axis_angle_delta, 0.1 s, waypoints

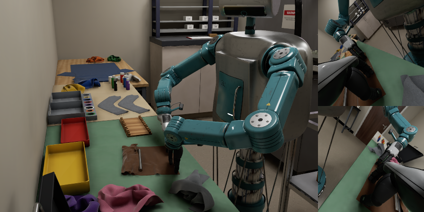R 366 -56 16, 1 3 -100, 18 98 3, 48, tips 15 15 124, 21 77 125, 4 77 125. L 397 109 15, -1 -3 -100, 18 98 -3, 46, tips 15 -16 124, 21 -77 125, 4 -77 125. Base. Camera 749 1102 589, -27 -91 -31, -96 28 0

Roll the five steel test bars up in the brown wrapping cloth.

right position: 0.0 -0.1 -0.6; rotation: 0.13 0.99 -0.02 0.2; gripper: 4.3; thumb: 0.0 0.4 0.0; index: 0.0 -0.2 0.0; middle: 0.0 -0.3 0.0
left position: 0.0 0.0 -0.6; rotation: -0.06 -0.08 0.99 0.5; gripper: 4.3; thumb: 0.0 -0.2 0.0; index: 0.0 0.2 0.0; middle: 0.0 0.2 0.0
base: 0.0 0.0 0.0
